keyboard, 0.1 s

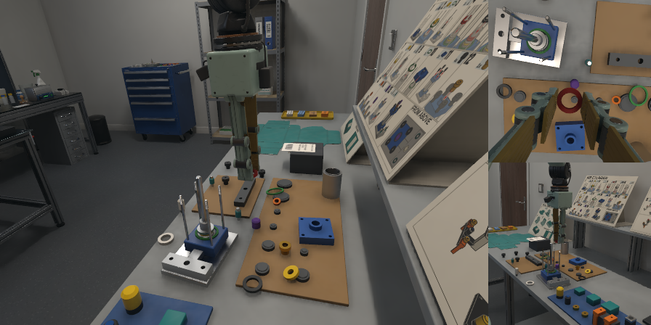R -4 261 554, 3 100 1, 32 -2 95, 37. Camera 1248, -2 42 91, 100 5 0

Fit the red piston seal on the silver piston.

> a18 r12 s8 x8
